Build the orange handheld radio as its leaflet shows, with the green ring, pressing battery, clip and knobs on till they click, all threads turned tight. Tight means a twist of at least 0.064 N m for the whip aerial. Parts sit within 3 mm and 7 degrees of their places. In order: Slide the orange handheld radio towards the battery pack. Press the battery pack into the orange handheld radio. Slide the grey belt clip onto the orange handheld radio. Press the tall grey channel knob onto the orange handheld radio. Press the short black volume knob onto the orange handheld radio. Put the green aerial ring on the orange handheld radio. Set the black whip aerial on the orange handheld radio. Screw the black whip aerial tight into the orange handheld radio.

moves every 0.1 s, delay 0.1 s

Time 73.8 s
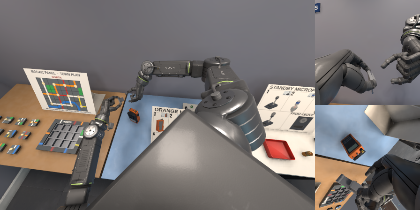C557 R459628345409541492535565433020t513517604i513562606m506537562r492534556l482533550e558577339 L446629339556546569534564431012t513477604i513443605m505462553r491465547l482465543e434619219 E455557

hold
L493496485499502501500t501486496i502514496m500500501r500499500
L487493474496505504500t502479493i503521493
L485494469491511511500i503521492
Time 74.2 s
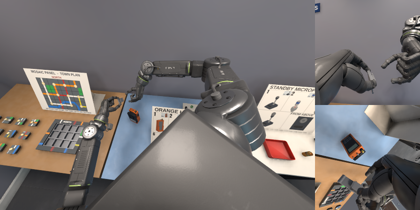C557 R459628345409541491535565433020t513517604i513562606m506537562r492534556l482533550e558577338 L445628336556547568532564430011t513477604i513443605m505462553r491464547l482465543e432619217 E455557

L489497472485518517500t502478492i503522492m500500499
L492503475480521522500e422436506
L495507477478521525500e436433515
L499510477477518528500e454439519
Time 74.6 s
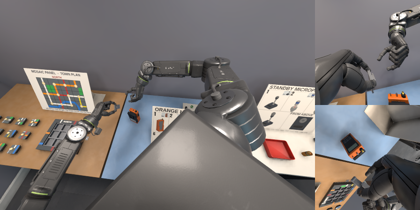C557 R459628345409541492535565433020t513517604i513562606m506537562r492534556l482533550e558577339 L443629327556569546504554416011t513476604i514444605m505462553r491464547l482465543e409606214 E455557

L503513478477514530500e472453521
L510517481479505529500e489474519
L515520485482494527500
L518519493488480518500
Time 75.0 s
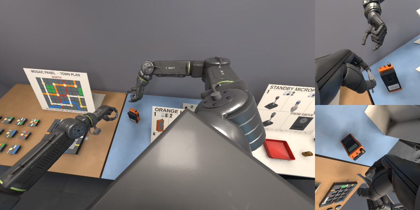C557 R460628345409541492535565433020t513517604i513562606m506537562r492534556l482533550e558577339 L444635318532593518477526406011t512476604i514444605m505462553r491464547l482465543e396589220 E455557

L517515501495469509500
L516511506501463499500
L514508507504461493500t504479493r500500499
L513506507505462488500
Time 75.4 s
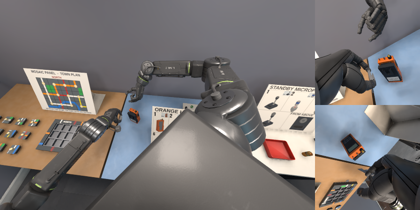C557 R459628345409541491535565433020t513517604i513562606m506537562r492534556l482533550e558577339 L449641319517597519510518402011t512476604i514444605m505462553r491464547l482465543e406600221 E455557

L511506508505463486500e547535499
L510506508505463484500e547529501
L509505509505464483500
L509505508505465482500
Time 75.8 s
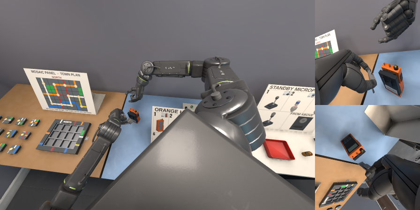C557 R459628345409541491535565433020t513517604i513562606m506537562r492534556l482533550e558577339 L453643323522592533556516419011t514477604i514444605m505462553r491464547l482465543e422613220 E455557

L508505508504466481500
L507505506504470483500
L506505505503475485500
L504504503502484491500
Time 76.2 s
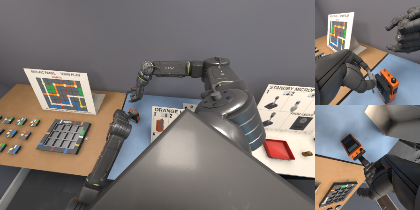C557 R459629345409541492535565433020t513517604i513562606m506537562r492534556l482533550e558577339 L455644326526584547585504447011t514477604i514444605m505462553r491464547l482465543e438620221 E455557

Le508501504
hold
hold
hold
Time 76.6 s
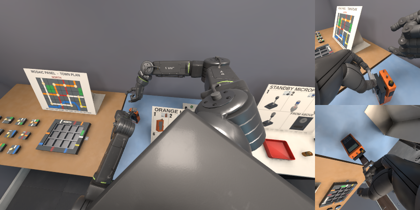C557 R459628345409541491535565433020t513517604i513562606m506537562r492534556l482533550e558577339 L456645327526582551590499456011t514477604i514444605m505462553r491464547l482465543e443621223 E455557

L500502500
L501504501499500500500t504470486i504530486
L502506503498499500500t504467485i504532484e500497507
L502506503t504466484i505533484e497496509
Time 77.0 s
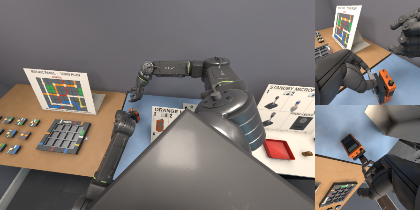C557 R459628345409541492535565433020t513517604i513562606m506537562r492534556l482533550e558577339 L456647328525583550590499457010t514476604i513444605m505462553r491464547l482465543e443620224 E455557

L501506502t504467484e494496507
L500506500e493496504
L500506498i506533483e495498502
L500507498
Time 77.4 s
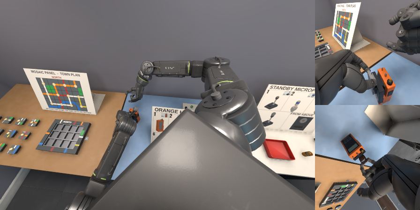C557 R459628345409541492535565433020t513517604i513562606m506537562r492534556l482533550e558577339 L457649329525583549590498457010t514476604i513444605m505462553r491464547l482465543e442619225 E455557

L500509498
L500511499
L500513498
L500513498
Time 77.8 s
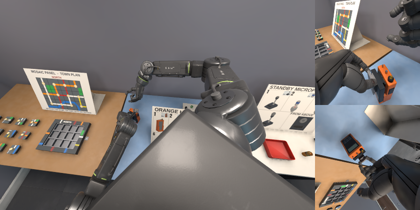C557 R459628345409541492535565433020t513517604i513562606m506537562r492534556l482533550e558577339 L457652329525583549590498457010t515476604i513444605m505462553r491464547l482465543e442619225 E455557

L500511499
L500509499
L501508500t502468485e498498504
L501509500e496497505
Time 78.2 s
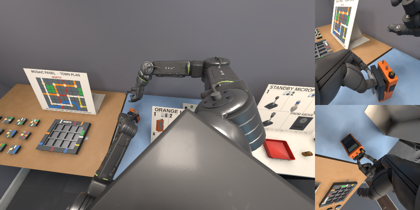C557 R459628345409541492535565433020t513517604i513562606m506537562r492534556l482533550e558577339 L457656329525583549590498457010t515476604i513444605m505462553r491464547l482465543e442620225 E455557

L501511500499500500500e495496506
L500512501e496497505
L500511501e497498504
hold
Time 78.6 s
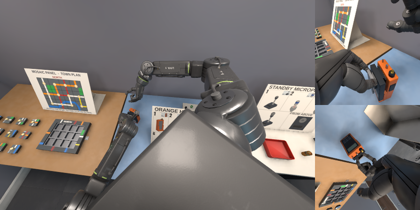C557 R459628345409541492535565433020t513517604i513562606m506537562r492534556l482533550e557577340 L457657330525583550590499457010t515476604i513445605m505462553r491464547l482465543e440619227 E455557

hold
L501510501
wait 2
L501504499t501474490i504525490
L501500498t500491498i501509498
L501499498t500501500i501500500
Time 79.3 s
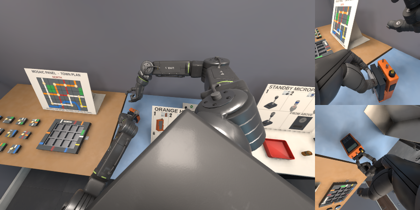C557 R459628345409541492535565433020t513517604i513562606m506537562r492534556l482533550e557577340 L457657330525583550590499457010t516477604i513445605m505462553r491464547l482465543e440619228 E455557

Lt500501500i500499500
Lt500501500i500499500
L500498497t500502500i500499500
L497492492t500507500i500495500m500500502r500501501l500500501
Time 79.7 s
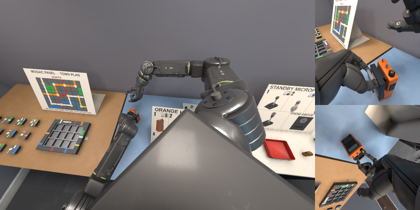C557 R459628345409541491535565433020t513517604i513562606m506537562r492534556l482533550e558577339 L457657329525584549590498457014t515479604i513442605m505462553r491464547l482465543e440619226 E455557

L494485487t499509500i500490500m500501505l500501503
L493480484t498506500i500492500m500502506r500501505
L493480484t498503500i500497500m500501506r500501504l501501504
L496486489m500500505l501501503
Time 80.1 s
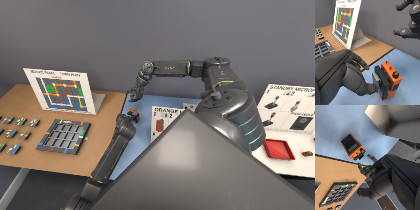C557 R459628345409541491535565433020t513517604i513562606m506537562r492534556l482533550e558577339 L455653325525584549590498457025t515487604i513434605m505464557r491465549l481466545e437619223 E455557

L498493494t499500500r500500502l501501503
hold
Lr500500502
Ll500500501
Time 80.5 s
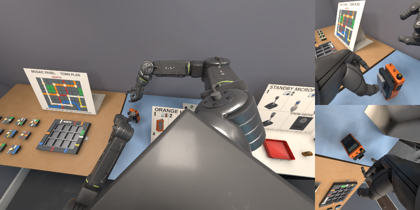C557 R459628345409541491535565433020t513517604i513562606m506537562r492534556l482533550e558577339 L454649323525584549590498457026t513487604i513434605m505464562r492466553l482467549e436619221 E455557

Lr500500502
Rt500497501i500504501m499500504
Rt500489501i502513501m499504519
Rt500480500i504521500m498523537
Rt500477498i505522498m499541536
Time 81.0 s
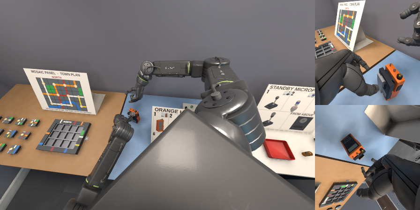C557 R459628345409541492535565433026t513513605i513567607m505537569r492534556l482533550e558577339 L454649323525584549590498457026t513487604i513434605m505464562r492466555l482467550e436619221 E455557

Rt500483498i505514498m500546522
Rm502529506
Rm502516500
hold
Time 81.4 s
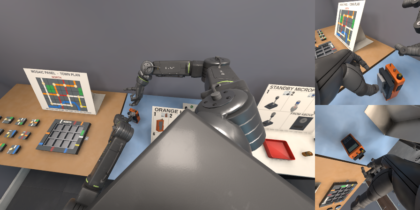C557 R459628345409541492535565433081t512490603i519588605m504583606r492534556l482533550e558577339 L454649323525584549590498457026t513487604i513434605m505464562r492466555l482467550e436619221 E455557

Ri501502499
R501500498500501499500m500501500
R502501499498504498500
R505503499495508497500i500503499e503504497
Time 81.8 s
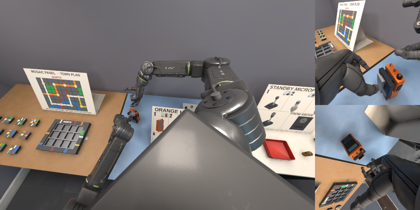C557 R459628345409541492535565433081t513490603i520586605m505590605r492534556l482533550e558577339 L454649323525584549590498457026t513487604i513434605m505464562r492466555l482467550e436619221 E455557

R508505500492512495500e506509494
R512507501489516492500e509514490
R516510502486521490500e511517487
R522512504483526487500e515518484
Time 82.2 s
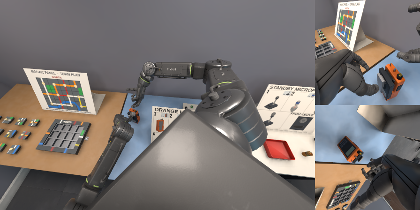C557 R462630345411546500529556423081t513489603i520588605m505590605r492534556l482533550e560579337 L454650323525584549590498457026t513487604i513434605m505464562r492466555l482467550e436619221 E455557

R529515506481530485500e519518481
R537516509480534483500e523517478
R546517511479538481500e527515475
R555517512478542480500e530512472
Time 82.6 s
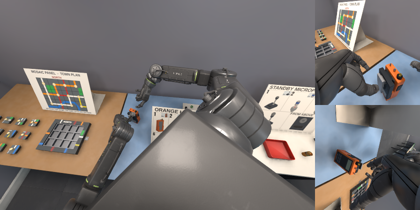C557 R472636349424563517506533406081t513489603i520588605m505590605r492534556l482533550e567586330 L454650323525584549590498457026t513487604i513434605m505464562r492466555l482467550e436619221 E455557

R563516513478544478500e532508470
R570514513478546477500e533504469
R576511513480547476500e534498469
R580507512482548476500e534493470
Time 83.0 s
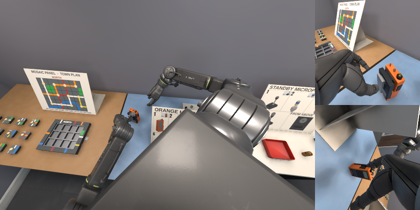C557 R494643354456585529461511409081t513489603i520588605m505590605r492534556l482533550e578589320 L454650323525584549590498457026t513487604i513434605m505464562r492466555l482467550e436619221 E455557

R581501511484547477500e532488471
R580496509486546478500e530483474
R576491507488543479500
R570487505491540480500e524478480
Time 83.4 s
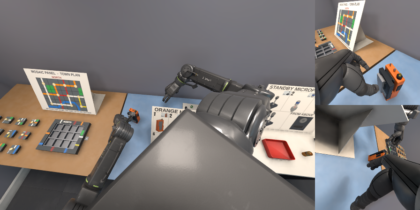C557 R525644358497598522419511443081t513489603i520588605m505590605r492534556l482533550e590585309 L454650323525584549590498457026t513487604i513434605m505464562r492466555l482467550e435619221 E455557

R561484504494535482500e520478484
R551484504496530485500e516479487
R540485503497524488500e512482491
R530488502499517491500e508486494
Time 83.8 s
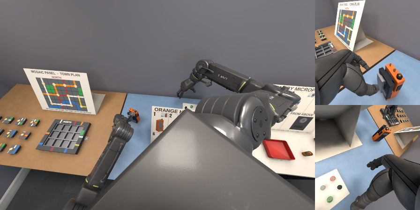C557 R548640360525597507405526482081t513489603i520588605m505590605r492534556l482533550e597578302 L454649323525584549590498457026t513487604i513434605m505464562r492466555l482467550e435619221 E455557

R518491500499511494500e505490497
R509495499
R503498499500502498500
R501499499
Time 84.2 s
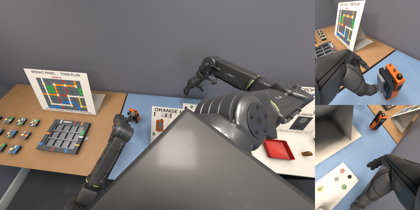C557 R557636360534594500406534498081t513489603i520588605m505590605r492534556l482533550e600574300 L454650323525584549590498457026t513487604i513434605m505464562r492466555l482467550e435619221 E455557

hold
hold
R492505492496493504500t500509501i500495500m500495500
R485513484492486509500t500514501i500490500m500490500
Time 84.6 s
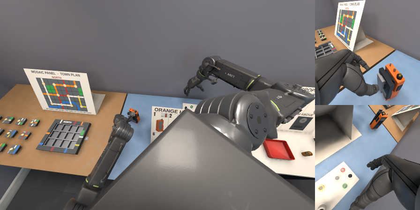C557 R557637360534594500406534498081t513490603i520588605m505590605r492534556l482533550e600574300 L454650323525584549590498457026t513487604i513434605m505464562r492466555l482467550e435619221 E455557

R478530476489479513500t500515501i500489500m500488500
R475546471488476516500t500512500i500493499m500488500e488508518
R480558467488474518500t500512500i500492499m500488500e486511518
R492560468491476518500t500508500i500489500m500488500e485513517
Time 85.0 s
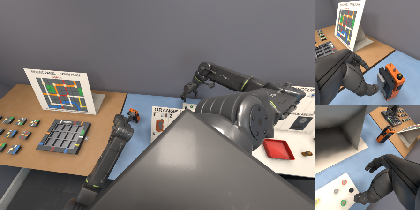C557 R550646353522597495405520474058t513506605i520576605m505577605r492534556l482533550e597576304 L454650323525584549590498457026t513487604i513434605m505464562r492466555l482467550e435619221 E455557

R519549478499481516500t500506500i500488500m500489500e493514501
R542534491506487514500t500504500i500495500m500495500e501512489
R546524503508493509500t500503500i500496500m500496500e501506493
R536518510507497504500t500501500m500499500e497505502
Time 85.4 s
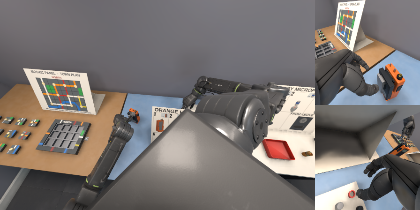C557 R554664345504600494413500450037t513515605i520564605m505564605r492534556l482533550e595580305 L454650323525584549590498457026t513487604i513434605m505464562r492466555l482467550e436619221 E455557

R520511511t500506499i500495499m500496499r500500499l500500499e495503506
Rt500501500i500499500m500499500r500500499l500499500e497502504
Rr500500501
Rr500500501
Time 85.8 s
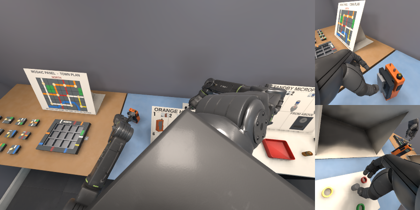C557 R562669349500600500415499448029t513519604i520560605m505561605r492534555l482533549e593582306 L454649323525584549590498457026t513487604i513434605m505464562r492466555l482467550e435619221 E455557

hold
R501500498
R501508499
R500515500
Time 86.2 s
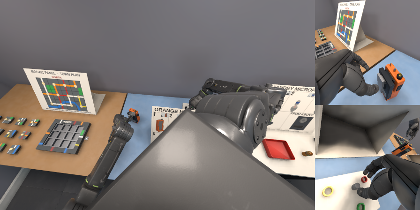C557 R563669349500600500415500448032t513517605i520561605m505561605r492534556l482532550e593581306 L454649323525584549590498457026t513487604i513434605m505464562r492466555l482467550e435619221 E455557

R500519500
R500517499
R500511498
hold
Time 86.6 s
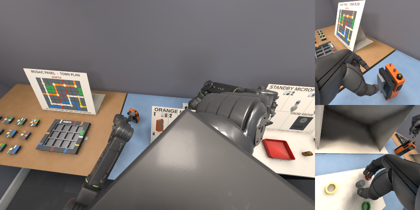C557 R563676349500600500415500448032t513517605i520561605m505561605r492534556l482532550e590586307 L454649323525584549590498457026t513487604i513434605m505464562r492466555l482467550e435619221 E455557

hold
hold
Rt500503500i500497500m500497500
Rt500506500i500495500m500495500
Ri500495500m500495500
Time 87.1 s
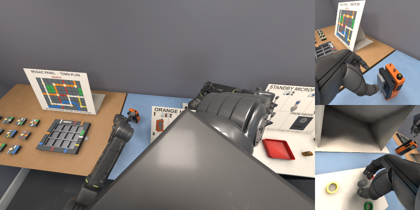C557 R563677349500600500415500448031t513518605i520561605m505561605r492534556l482532550e590587307 L454649323525584549590498457026t513487604i513434605m505464562r492466555l482467550e435619221 E455557

Rt500505500i500495500m500495500
Rt500504500i500495500m500495500
Rt500504500i500495500m500495500
Rt500505500i500495500m500495500
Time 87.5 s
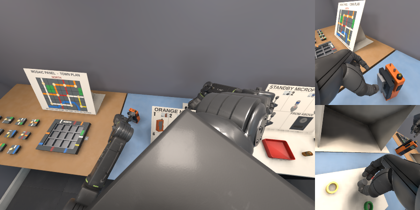C557 R563677349500600500415500448018t513524605i520554605m505554605r492534556l482532550e590587307 L454649323525584549590498457026t513487604i513434605m505464562r492466555l482467550e435619221 E455557

Rt500505500i500495500m500495500
Rt500505500i500494500m500495500
Rt500500499m500500499
Rt500507498i500497499m500498499r500500499
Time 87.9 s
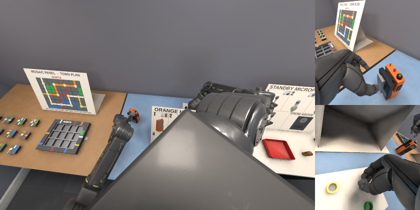C557 R563677349500600500415500448009t513528605i520549606m505549606r492534556l482532550e590587307 L454649323525584549590498457026t513487604i513434605m505464562r492466555l482467550e435619221 E455557

Rt501513495i499496497m500495497r500500497l501501498
Ri499497498
Rt502511497i499495498l501501498
Rm499494498r500500498l501500498
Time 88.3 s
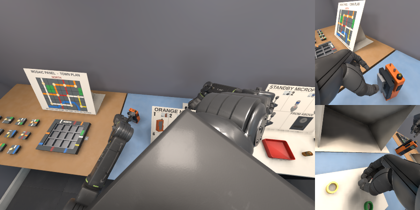C557 R563677349500600500415500448007t513530604i520548605m506549605r492534554l482533548e590587307 L454649323525584549590498457026t513487604i513434605m505464562r492466555l482467550e435619221 E455557

Rt501510497r500500498l500500498
Rr500500498l500500498
hold
Rt501511496i498494498m500494497r500500498l500500498
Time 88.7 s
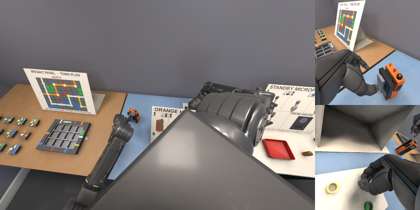C557 R563677349500600500415500448007t513529604i521548605m505549605r492534551l482533546e590587307 L454649323525584549590498457026t513487604i513434605m505464562r492466555l482467550e435619221 E455557

Rt501512496r500500498
R500498499r500500498l500501498
R500495499r500501498
R500489499
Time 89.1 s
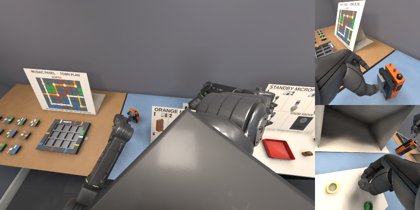C557 R563677349500600500415500448007t513530604i520548605m505549605r492534549l482534543e590587307 L454649323525584549590498457026t513487604i513434605m505464562r492466555l482467550e435619221 E455557

R500482499t501513496i499493497l500501499
R500477498m500493497r500501499
R500482498
Rt502515495
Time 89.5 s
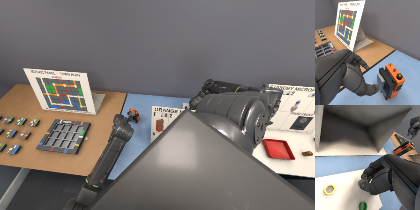C557 R563671349500600500415500448006t513529604i520548605m505549605r492535547l482535542e592583307 L454649323525584549590498457026t513487604i513434605m505464562r492466555l482467550e435619221 E455557

Rr499501500
hold
Ri498493498
R497497498
R485488496501501503500
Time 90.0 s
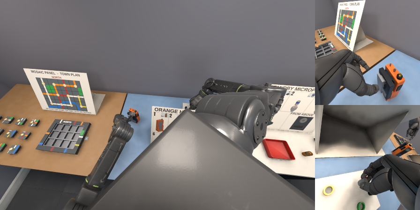C557 R563669349500600500415500448006t513530604i520548605m505549605r491536547l482535542e593581307 L454649323525584549590498457026t513487604i513434605m505464562r492466555l482467550e435619221 E455557

R470478494502501505500
R452472494502501508500
R439471495503501511500
R432472497503501512500
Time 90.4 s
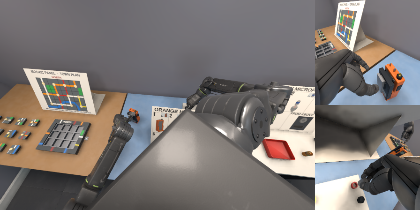C557 R553664348495600502414497449006t513530604i520548606m505549605r491536547l482535542e595578306 L454649323525584549590498457026t513487604i513434605m505464562r492466555l482467550e435619221 E455557

R429473497503500511500
R428473497503500509500e489506513
R427473496503499508500e486506517
R427474495503499507500e482506522
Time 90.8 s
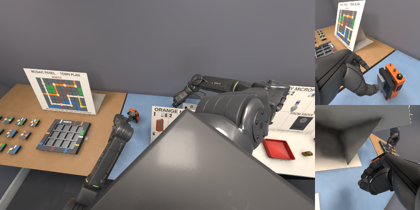C557 R528654348483598505415488449006t513530604i520548606m505549605r491536547l482535542e594579308 L454649323525584549590498457026t513487604i513434605m505464562r492466555l482467550e435619221 E455557

R427474494502498505500e476507527
R426474493501497503500e470511528
R426474492501496500500e463518527
R425476490500496497500e453527525
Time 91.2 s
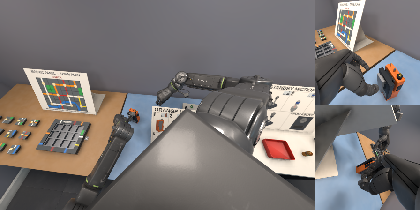C557 R499645346478597507417485446006t513530604i520548606m505549605r491536547l482535542e583583320 L454650323525584549590498457026t513487604i513434605m505464562r492466555l482467550e436619221 E455557

R425479488499494494500e442533524
R425486486498492489500
R428494484497490485500e418523527
R445508486497491485500e430508524
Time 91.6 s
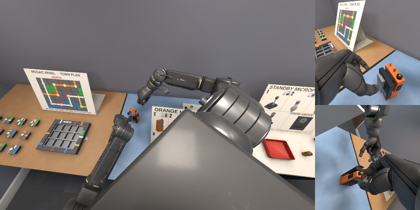C557 R476639343485599504420490441006t513530604i520548606m505549605r491536547l482535542e566592326 L454650323525584549590498457026t513487604i513434605m505464562r492466555l482467550e436619221 E455557

R466518490498493488500e451498517
R486517495e475497509
R496509497
hold
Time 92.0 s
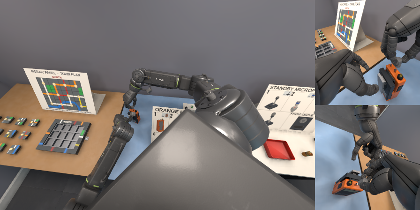C557 R462644339501600500425500434006t513530604i520548606m505549605r491536547l482535542e548594333 L455650323525584549590498457026t513487604i513434605m505464562r492466555l482467550e437619221 E455557

R500500498500500500500
hold
hold
R500499499
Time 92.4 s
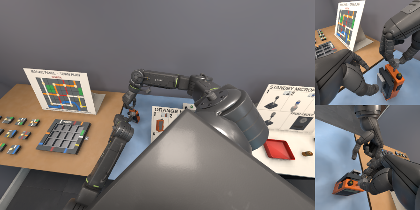C557 R461645339501600500425500434006t513530604i520548606m505549605r491536547l482535542e546594333 L454649323525584549590498457026t513487604i513434605m505464562r492466555l482467550e436619221 E455557

hold
hold
R501499499
hold
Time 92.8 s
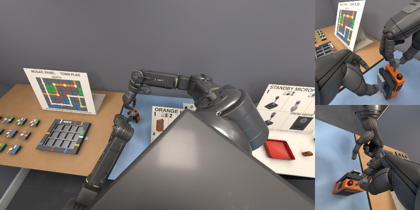C557 R462644339501600499425500434006t513530604i520548606m505549605r491536547l482535542e546593333 L454649323525584549590498457026t513487604i513434605m505464562r492466555l482467550e436619221 E455557

hold
hold
R500504498t503520491i498489495m499489494
R500508498t503522491i498488495m499488494
R500509498i497487495m499487494
